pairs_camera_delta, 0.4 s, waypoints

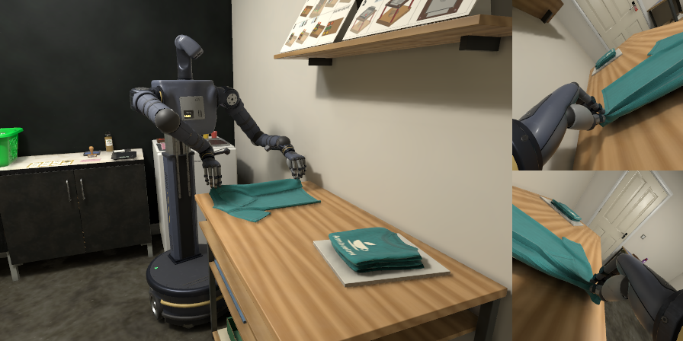R -167 63 1437, 15 97 -16, 30 -20 -93, 0, tips 15 39 125, 22 53 126, 4 53 127, -13 47 121, -28 49 110. L 189 28 1561, 15 98 -16, -31 20 93, 0, tips 15 -39 125, 22 -52 126, 3 -50 125, -12 -47 122, -28 -49 110. Base. Camera 1300, -1 -97 -26

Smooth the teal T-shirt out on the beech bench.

R: position x=-6 y=+14 z=+22 rotation rx=+1.0 ry=-0.1 rz=+0.4 thumb thumb_x=+6 thumb_y=+43 thumb_z=-24 index index_x=-4 index_y=-26 index_z=-13 middle middle_x=+1 middle_y=-15 middle_z=-8 ring ring_x=+0 ring_y=+0 ring_z=+0 little little_x=+0 little_y=+0 little_z=+0 | L: position x=-6 y=+14 z=+22 rotation rx=+0.7 ry=-0.1 rz=+0.3 thumb thumb_x=+6 thumb_y=-43 thumb_z=-24 index index_x=-3 index_y=+25 index_z=-12 middle middle_x=+2 middle_y=+11 middle_z=-6 ring ring_x=+0 ring_y=+0 ring_z=+0 little little_x=+0 little_y=+0 little_z=+0 | base forward=+0 left=+0 turn_left=+0.0
